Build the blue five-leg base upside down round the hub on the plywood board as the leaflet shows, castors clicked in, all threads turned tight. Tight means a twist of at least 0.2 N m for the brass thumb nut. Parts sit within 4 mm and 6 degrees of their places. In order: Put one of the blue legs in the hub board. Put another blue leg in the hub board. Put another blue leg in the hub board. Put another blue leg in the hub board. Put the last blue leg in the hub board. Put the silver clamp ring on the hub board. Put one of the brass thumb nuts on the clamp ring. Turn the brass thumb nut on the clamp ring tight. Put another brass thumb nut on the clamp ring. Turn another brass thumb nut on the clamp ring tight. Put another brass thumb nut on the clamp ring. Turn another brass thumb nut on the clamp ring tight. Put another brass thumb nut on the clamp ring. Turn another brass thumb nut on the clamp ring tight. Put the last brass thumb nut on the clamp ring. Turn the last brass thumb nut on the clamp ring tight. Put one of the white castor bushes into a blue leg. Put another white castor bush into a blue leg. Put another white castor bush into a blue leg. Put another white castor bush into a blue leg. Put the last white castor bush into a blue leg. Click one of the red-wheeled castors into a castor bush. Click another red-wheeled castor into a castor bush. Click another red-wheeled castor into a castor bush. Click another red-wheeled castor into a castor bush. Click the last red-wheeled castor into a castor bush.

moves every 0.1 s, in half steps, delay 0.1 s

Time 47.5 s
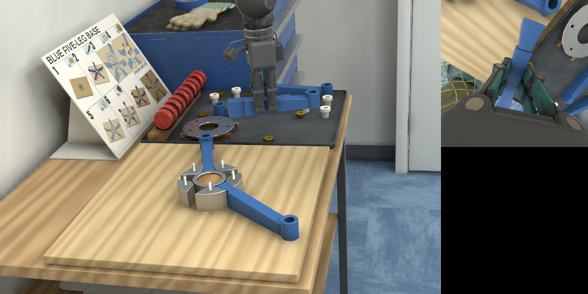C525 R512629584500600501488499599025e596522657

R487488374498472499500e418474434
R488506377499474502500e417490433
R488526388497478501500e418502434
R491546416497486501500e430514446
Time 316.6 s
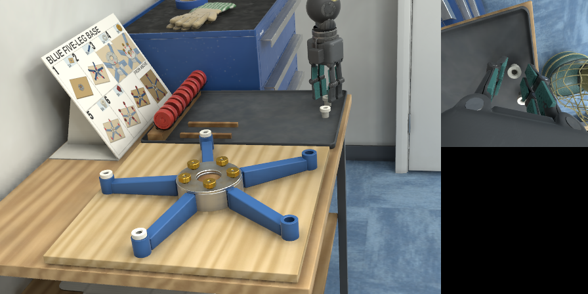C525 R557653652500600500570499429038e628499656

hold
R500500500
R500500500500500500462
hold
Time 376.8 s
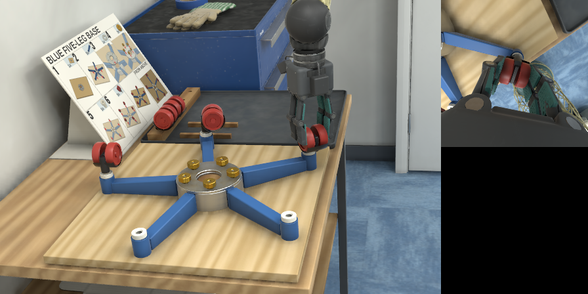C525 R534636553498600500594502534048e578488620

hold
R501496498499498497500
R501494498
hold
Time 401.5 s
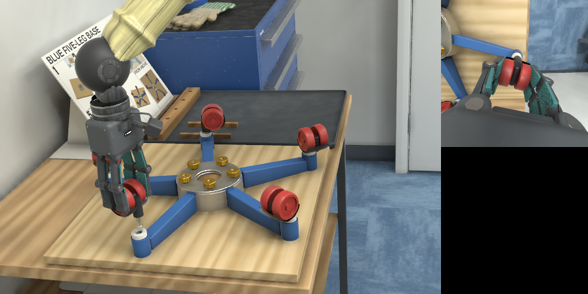C525 R447629491500600500444500417048e539505529

hold
R501500503
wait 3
R498500499
R494500501503498499500
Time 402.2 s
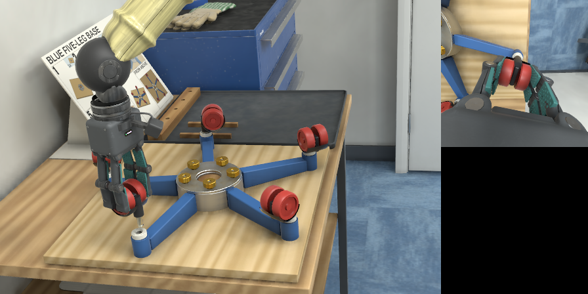C525 R447629492500600500444500417048e539505530

R493504500
R496506500
R497508501
R499510502
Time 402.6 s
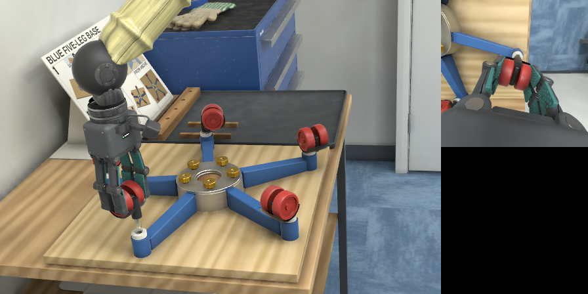C525 R446630492500600501445501416048e538507529

R500512500
R500510500
R500510500e495506508
R500510500e491510514
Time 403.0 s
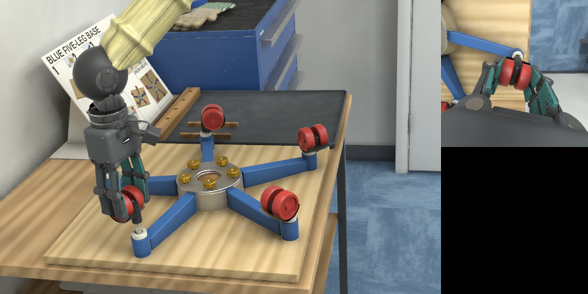C525 R446633492500600501445501416048e538508529

R498510499e491512514
R498508496e492512509
R498508496e493510503
R498510499e496508500
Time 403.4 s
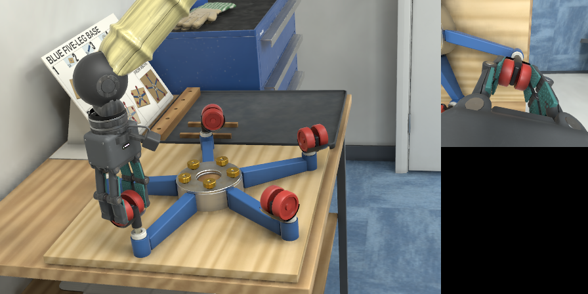C525 R445635491500600501445501416048e536510531

R500510500e497506501
R500508500e497506501
R502508501e497506498
R502512501e497506498
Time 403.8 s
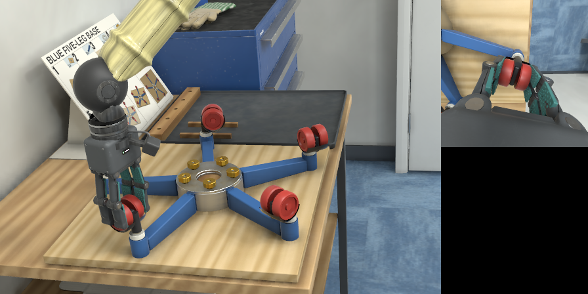C525 R445637491500600501445501416048e535512531

R500516500e497508498
R500520500e497510498
R500524500502500501500e496512495
R500500500500500500500e501498498
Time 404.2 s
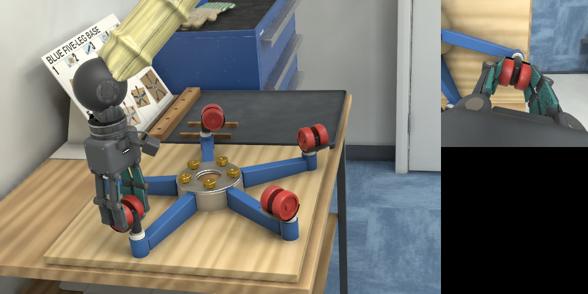C525 R445637491501600501445501416048e535513531

R500500500500500500500e502496497
Re501498498
hold
hold
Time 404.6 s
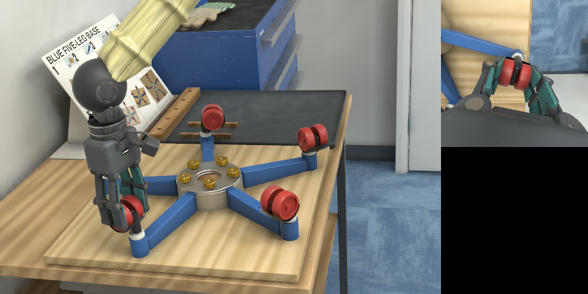C525 R445637491500600501445501417048e535512531

hold
R503498499
R503496499502500501500
hold
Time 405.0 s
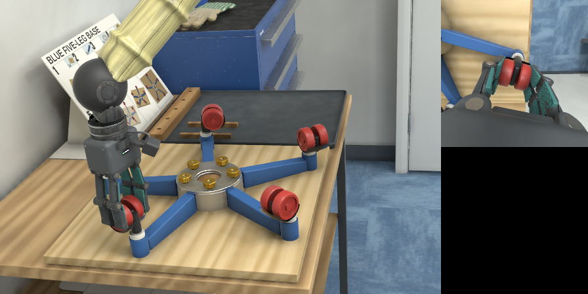C525 R445637491500600501445501416048e535512531

R500496500
hold
R500496500
hold
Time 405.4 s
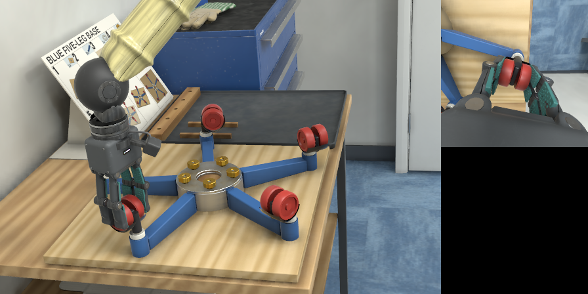C525 R445637491500600502445501417048e535511531

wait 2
R500500500
R501502498
hold
R501500498
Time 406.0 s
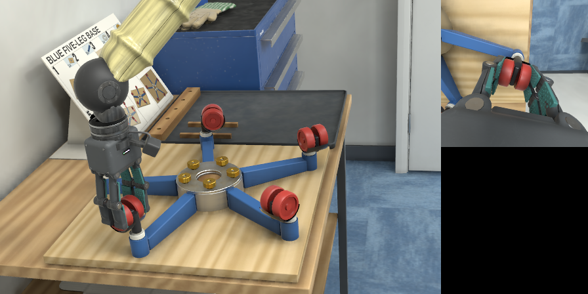C525 R445637491500600502445501416048e535512531

hold
hold
R500500500500500500511
hold
hold
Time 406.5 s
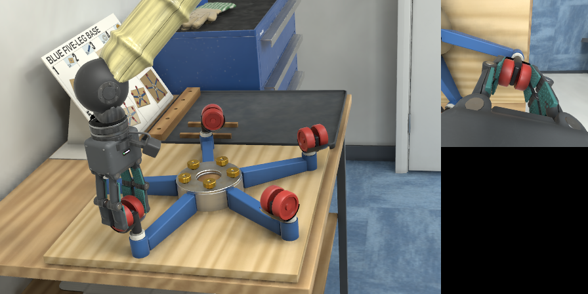C525 R445637491500600502445501416049e535512530

hold
R501488498
R501468498
R502436501
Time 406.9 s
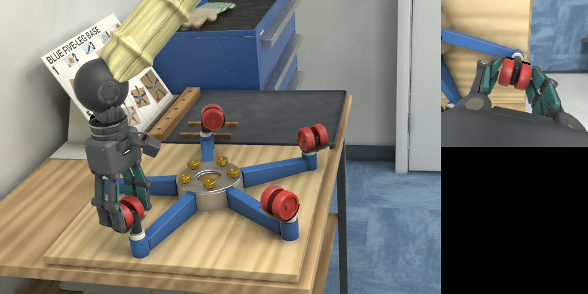C525 R445637491500600502445501416059e536511530

R504408500
R514392500
R535396501e543426518
R552412500
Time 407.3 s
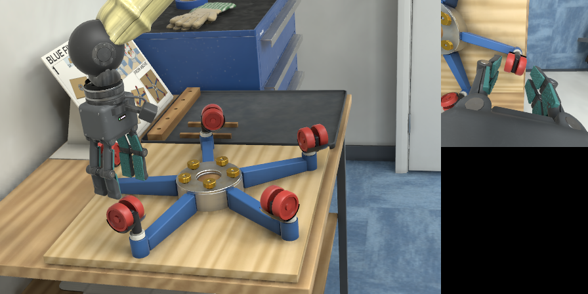C525 R447619491499600502445501416059e541500531

R564434503
R561456501499500497500
R548474499
R526490500
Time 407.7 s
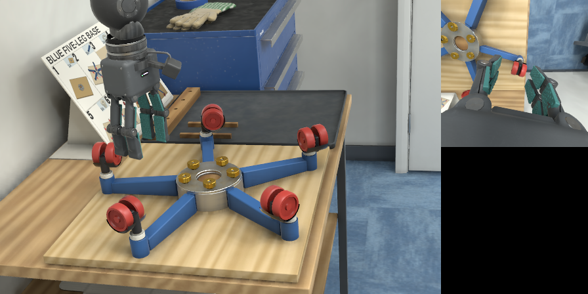C525 R459604491499600502445501416059e552485534

R510498499
R503500499
hold
hold
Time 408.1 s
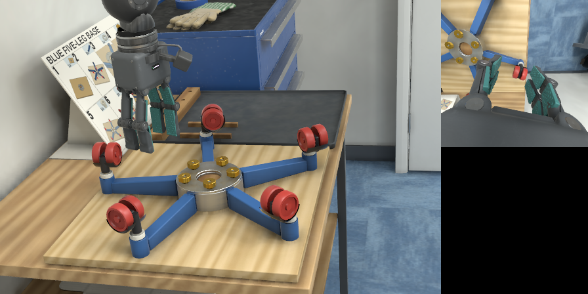C525 R462602491500600502445501416059e554482534

hold
hold
hold
hold
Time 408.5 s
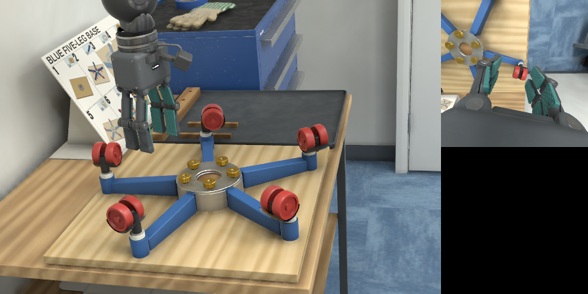C525 R462602491500600502445501416059e554482534

hold
hold
hold
hold
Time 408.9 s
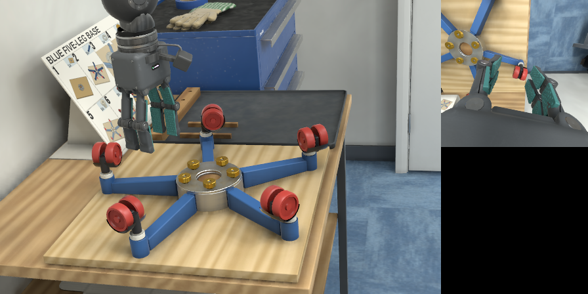C525 R463602491500600502445501416059e554482534

done
